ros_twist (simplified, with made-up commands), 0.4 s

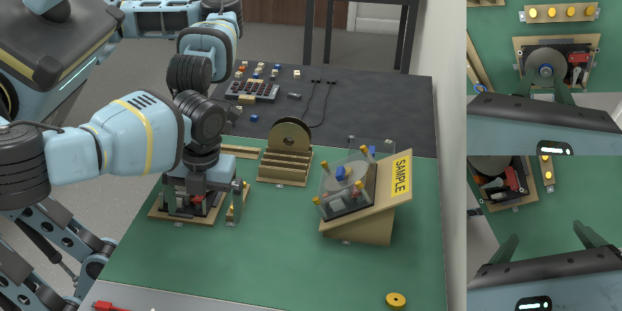R 500 -203 84, -1 14 -99, 100 0 -1, 110. L 428 -27 63, 0 0 -100, -26 -97 0, 41. Base. Camera 774 -1112 765, -20 83 -51, 97 23 0

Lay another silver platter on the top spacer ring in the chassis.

right_twist: {linear: {x: 0.128, y: 0.272, z: 0.031}, angular: {x: 1.36, y: -0.01, z: -0.01}}
right_gripper: {position: 0.110}
left_twist: {linear: {x: -0.057, y: 0.182, z: 0.063}, angular: {x: 0.00, y: 0.00, z: 0.00}}
left_gripper: {position: 0.041}
cmd_vel: {linear: {x: 0.000, y: 0.000}, angular: {z: 0.000}}
